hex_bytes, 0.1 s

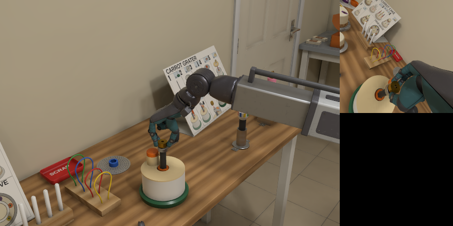R -30 566 961, 0 100 -1, -93 1 36, 20, tips 14 30 121, 25 67 123, 5 65 122, -8 29 71, -16 30 61. Base. Camera 1635, -1 44 90, 100 2 0

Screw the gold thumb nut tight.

8048058007F880AAD8F168007E081980181480C80380D8078017FC7F2800800800800800800
